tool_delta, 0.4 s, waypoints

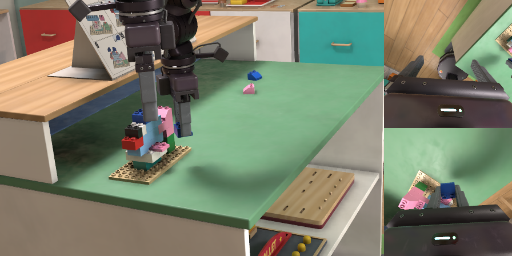R -52 429 1237, -1 100 3, 26 3 -96, 31. L -85 272 916, 0 100 0, -8 0 100, 110. Base. Camera 519, -3 33 94, 100 8 0

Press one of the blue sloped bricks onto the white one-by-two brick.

R470497456504499582469 L500499501 B500500500
